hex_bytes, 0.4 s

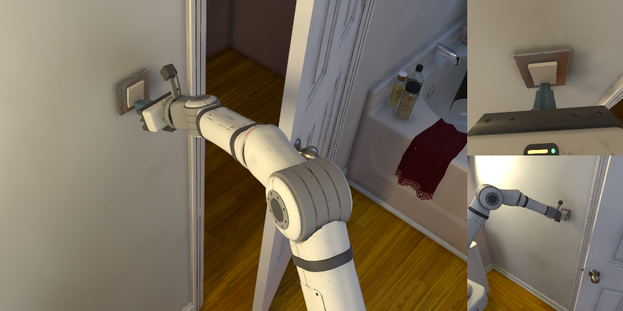R -171 796 923, -65 44 62, 69 1 72, 0. Camera 2016, 3 72 70, 100 -5 0

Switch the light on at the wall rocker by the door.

71586C6697CF82C932FF5
